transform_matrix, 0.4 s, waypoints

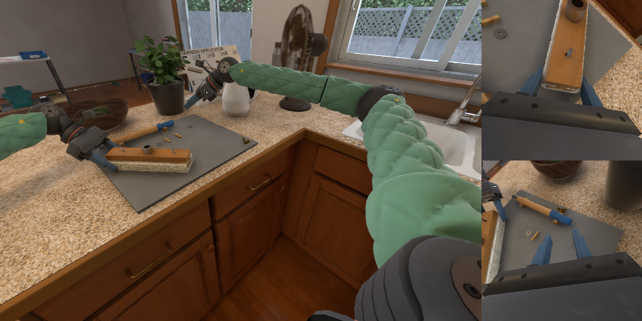R 920 -323 124, 46 65 -61, 82 -58 0, 40. L 803 -22 28, -45 -61 -66, -80 59 0, 65. Base. Camera 138 -52 407, 68 -46 -57, -55 -83 0
right matrix: 0.353 0.816 0.458 0.920 0.496 -0.578 0.648 -0.323 0.793 -0.002 -0.609 0.124; gripper: 0.040
left matrix: -0.389 -0.805 -0.449 0.803 -0.529 0.594 -0.607 -0.022 0.754 0.001 -0.656 0.028; gripper: 0.065
base: 0.000 0.000 0.000

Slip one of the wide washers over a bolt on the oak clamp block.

right matrix: 0.342 0.817 0.465 0.937 0.491 -0.577 0.653 -0.343 0.801 0.005 -0.598 0.068
left matrix: -0.387 -0.805 -0.449 0.803 -0.528 0.593 -0.608 -0.023 0.756 0.002 -0.655 0.028; gripper: 0.055
